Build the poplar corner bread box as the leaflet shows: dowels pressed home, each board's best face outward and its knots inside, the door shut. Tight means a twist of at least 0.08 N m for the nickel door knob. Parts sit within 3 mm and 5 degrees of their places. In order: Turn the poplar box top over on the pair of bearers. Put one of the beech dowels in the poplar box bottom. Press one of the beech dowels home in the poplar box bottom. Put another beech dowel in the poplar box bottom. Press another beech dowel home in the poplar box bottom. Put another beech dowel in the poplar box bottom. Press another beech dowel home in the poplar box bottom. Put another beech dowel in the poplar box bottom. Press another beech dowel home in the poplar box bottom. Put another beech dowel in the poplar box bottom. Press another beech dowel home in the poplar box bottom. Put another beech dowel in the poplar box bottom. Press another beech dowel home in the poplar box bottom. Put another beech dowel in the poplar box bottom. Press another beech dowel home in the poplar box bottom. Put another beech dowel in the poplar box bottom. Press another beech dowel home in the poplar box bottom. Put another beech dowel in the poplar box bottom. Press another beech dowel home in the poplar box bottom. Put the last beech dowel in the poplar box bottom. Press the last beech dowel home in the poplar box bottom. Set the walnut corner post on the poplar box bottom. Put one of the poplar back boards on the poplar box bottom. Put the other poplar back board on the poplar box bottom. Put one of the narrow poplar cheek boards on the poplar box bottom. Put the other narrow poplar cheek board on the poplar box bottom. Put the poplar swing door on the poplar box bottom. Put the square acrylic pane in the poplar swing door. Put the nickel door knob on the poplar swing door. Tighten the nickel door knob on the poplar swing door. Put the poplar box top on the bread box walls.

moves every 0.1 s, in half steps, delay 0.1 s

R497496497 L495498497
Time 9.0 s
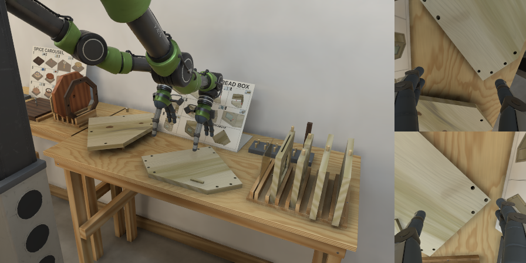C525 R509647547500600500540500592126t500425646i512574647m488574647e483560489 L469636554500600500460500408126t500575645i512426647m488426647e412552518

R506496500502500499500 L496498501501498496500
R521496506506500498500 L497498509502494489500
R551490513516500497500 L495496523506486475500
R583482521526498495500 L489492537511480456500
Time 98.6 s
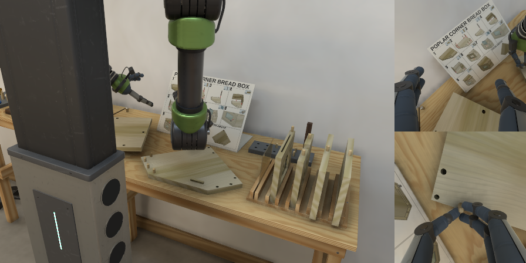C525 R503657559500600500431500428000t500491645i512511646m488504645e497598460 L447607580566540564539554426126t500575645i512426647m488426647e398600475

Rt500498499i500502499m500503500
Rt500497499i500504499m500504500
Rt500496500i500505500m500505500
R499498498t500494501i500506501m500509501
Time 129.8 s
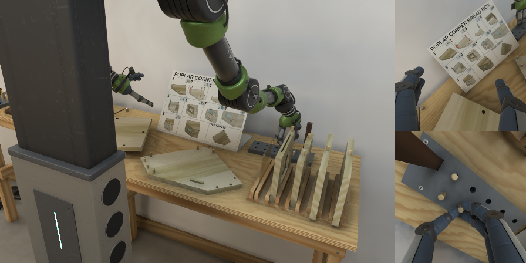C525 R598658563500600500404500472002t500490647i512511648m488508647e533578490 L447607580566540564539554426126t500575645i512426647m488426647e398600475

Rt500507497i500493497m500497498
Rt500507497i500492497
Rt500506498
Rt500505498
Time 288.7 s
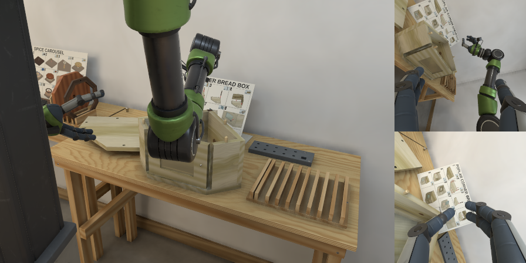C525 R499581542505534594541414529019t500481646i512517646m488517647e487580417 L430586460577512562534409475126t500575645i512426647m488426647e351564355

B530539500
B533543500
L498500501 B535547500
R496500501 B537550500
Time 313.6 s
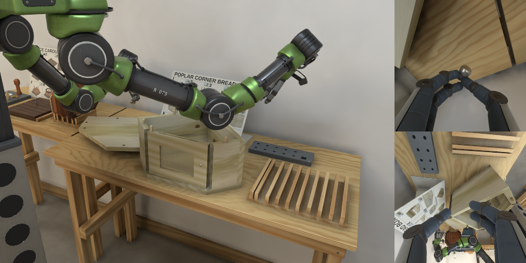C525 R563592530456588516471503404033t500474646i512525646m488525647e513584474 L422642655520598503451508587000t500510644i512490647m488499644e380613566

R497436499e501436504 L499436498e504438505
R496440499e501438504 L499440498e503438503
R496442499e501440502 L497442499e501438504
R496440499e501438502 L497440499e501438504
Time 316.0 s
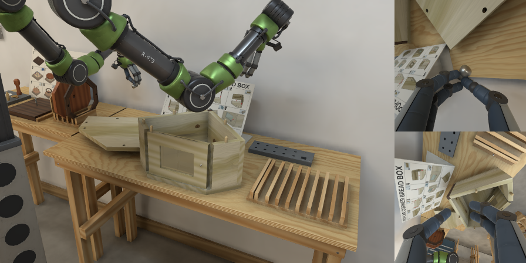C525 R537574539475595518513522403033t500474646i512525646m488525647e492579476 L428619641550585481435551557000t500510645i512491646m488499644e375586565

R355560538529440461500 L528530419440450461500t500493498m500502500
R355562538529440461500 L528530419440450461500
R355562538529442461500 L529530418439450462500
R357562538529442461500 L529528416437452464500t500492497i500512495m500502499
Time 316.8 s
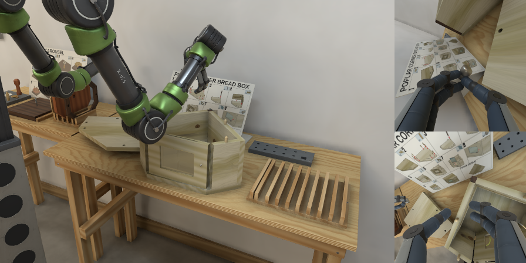C525 R496593552499592538574526438033t500474646i512525646m488525647e462598469 L438628617587543476452586480000t500510645i512492646m488500644e367595553

R357562533531442460500 L526518413428458476500
R357560533531442460500 L526518413427460476500
R359560533532442462500 L526516413425460477500
R369556529528446465500 L524516414425460477500
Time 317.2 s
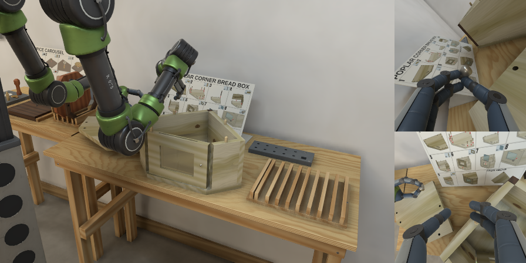C525 R474603558505585553594515468033t500474646i512525646m488525647e448603460 L442631604596523485473575440000t500510645i512492646m488500644e362600542

R384550526525452468500 L524514416425462479500
R412538519519462475500 L522514421430466481500
R439526512515474482500 L519510430437470483500
R464514506509484490500 L514508447453478486500
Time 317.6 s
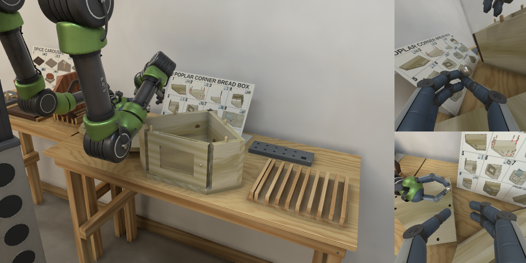C525 R455611563504576565600499495033t500474646i512525646m488525647e441605453 L446633591600509500496546411000t500510645i512492646m488500644e358604528

L510506461467484490500
L505502477481490494500
hold
hold
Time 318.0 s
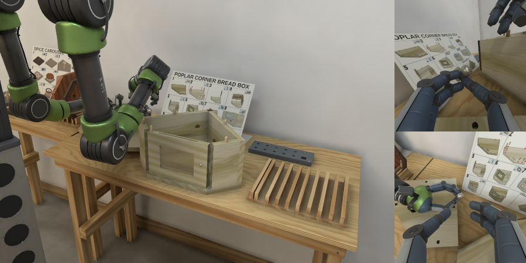C525 R450613564503573568600495502033t500474646i512525646m488525647e440605452 L448634585599504510508526404000t500510645i512492646m488500644e355605521

hold
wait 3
R501498497
R503498495 L501498497
hold
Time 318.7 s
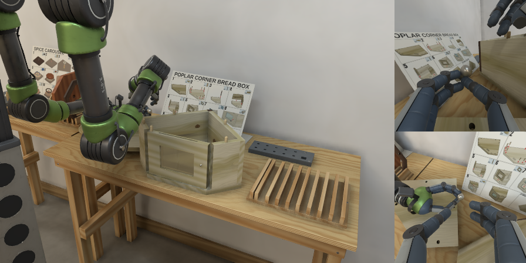C525 R451613564502573568600495502033t500474646i512525646m488525647e440605452 L448634584599504510509524403000t500510645i512492646m488500644e355605520

hold
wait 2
R499502503
R500508506
R500516513
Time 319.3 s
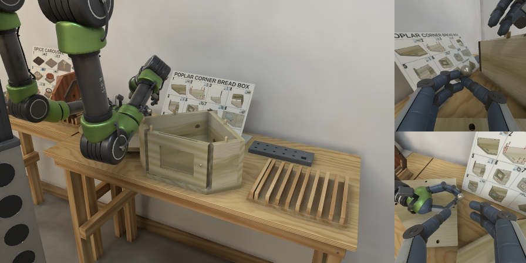C525 R451613564502573568600495502033t500474646i512525646m488525647e440605452 L449634584599504510509524403000t500510645i512492646m488500644e355605520

R500524519
R499530528
R500534532
R501536534
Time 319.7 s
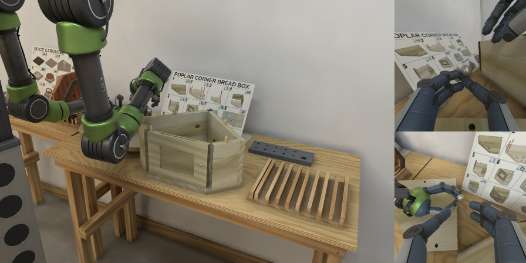C525 R451616567502573568600495502033t500474646i512525646m488525647e440605453 L449634584599504510509524403000t500510645i512492646m488500644e355605520

R500536532
R499530528
R498524520
R499514511
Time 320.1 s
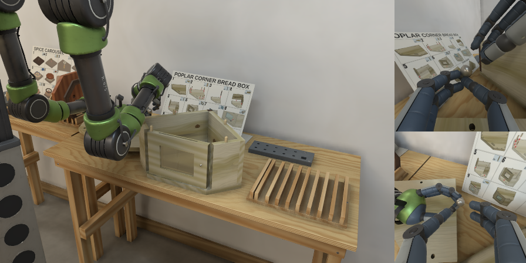C525 R451622573502573568600495502033t500474646i512525646m488525647e441604456 L449634584599504510509524403000t500510645i512492646m488500644e355605520

R499506504
hold
hold
hold
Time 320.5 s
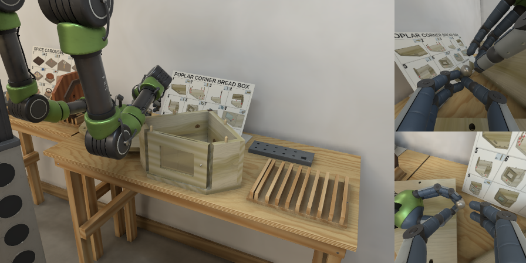C525 R451624574502573568600495502033t500474646i512525646m488525647e441604457 L449634584599504510509524403000t500510645i512492646m488500644e355605520

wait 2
R499500498502502499500
R498502501503502497500
R497506503506506494500
R496510506509508490500
R494514506511510490500
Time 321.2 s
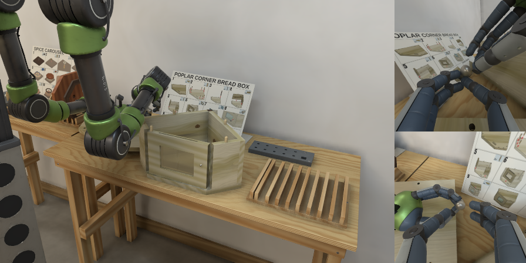C525 R451624575505572570600493500033t500474646i512525646m488525647e441604457 L449634584599504510509524403000t500510645i512492646m488500644e355605520

R494516508511508490500
R497514509
R500514513 Lt500491496i500511495
R501514515
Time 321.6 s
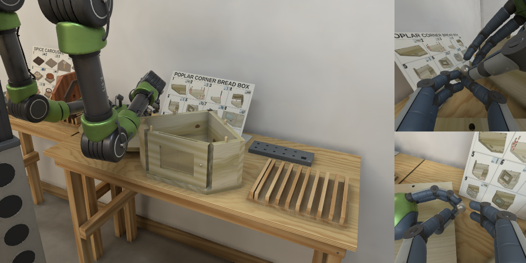C525 R451627577511567573599488495033t500474646i512525646m488525647e439605454 L449634584599504510509524403000t500510645i512492646m488500644e355605520

R501514515
R501512510
R501508508
hold
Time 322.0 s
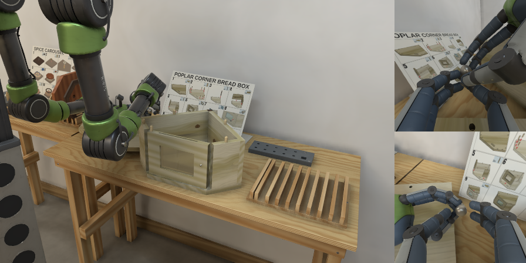C525 R451629579512567573599488495033t500474646i512525646m488525647e440605455 L449634584599504510509524403000t500510645i512492646m488500644e355605520

hold
hold
Rt500505500i500496500m500495500
Rt500506500i500495500
Rt500506500m500494500
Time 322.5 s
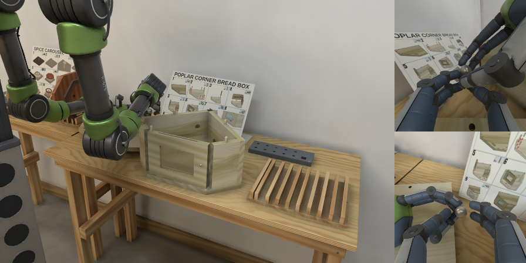C525 R451629580512567573599488495032t500475646i512524646m488524647e440604456 L449634584599504510509524403000t500510645i512492646m488500644e355605520

Rt500506500i500495500m500494500
Rt500506500i500495500m500494500
Rt500506500i500495500m500494500
Rt500506500i500495500m500494500
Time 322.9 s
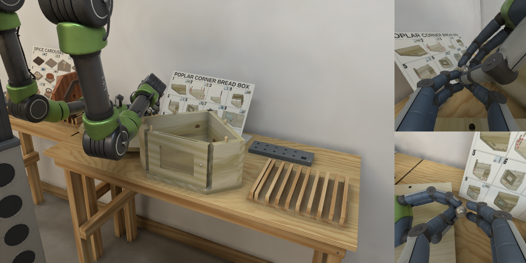C525 R451629580512567573599488495018t500483646i512518646m488517647e440604456 L449634584599504510509524403000t500510645i512492646m488500644e355605520

Rt500501499i500498500m500499499
Rt500506497i500497499m500497498
Rt500510495i500495497m500494497
Rt500513495i500492497m500491497
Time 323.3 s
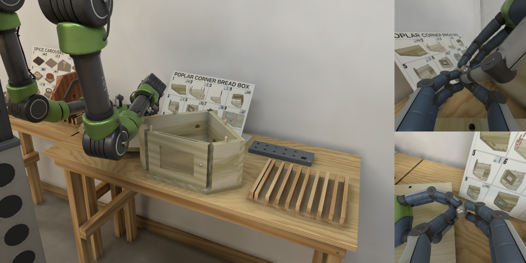C525 R451629580512567573599488495014t500484646i512516647m488515647e440604456 L449634584599504510509524403000t500510645i512492646m488500644e355605520

hold
Rt500511496
hold
Rt500510496i500492497
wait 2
Lt500496499i500506498m500501500
Lt500499500i500501500m500501500
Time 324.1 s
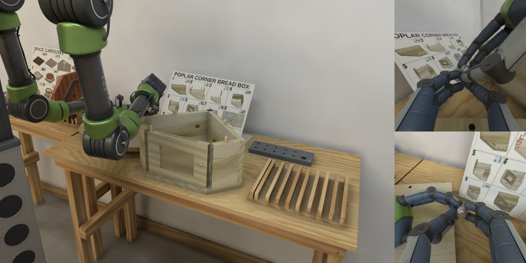C525 R451629580512567573599488495012t500486645i512516646m488514646e440604456 L449634584599504510509524403000t500510645i512491647m488500644e355605520

Lt500501500i500499500m500498500
Lt500502500i500497500m500497500
Lt500504499i500496499m500495500
Lt500508499i500492499m500488501
Lt500514500i500488500m500482502
Lt500509500m500484502
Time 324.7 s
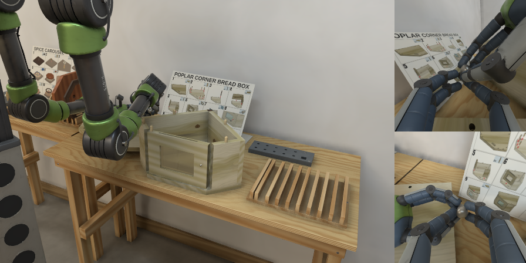C525 R451629580512567573599488495012t500486645i512516646m488515646e440604456 L449634584599504510509524403007t500515645i512487646m488495644e355605520

Lm500489502
Lm500494501
hold
hold
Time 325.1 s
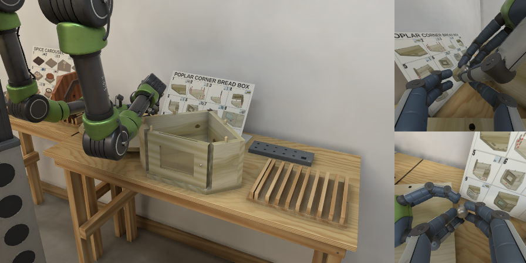C525 R451629580512567573599488495012t500486645i512516646m488515646e440604456 L449634584599504510509524403029t500524645i512477647m488478646e355605520

L495500497
L488498496
L477498495
L466498493
L455498492
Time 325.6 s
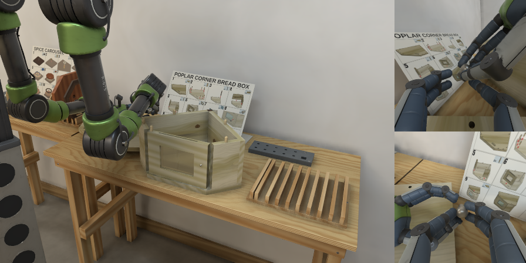C525 R451629580512567573599488495012t500486645i512516646m488515646e440604456 L447634584599504510509524403029t500524645i512477647m488478646e355605519

L449496492
L446496491
L447496493
L451498491
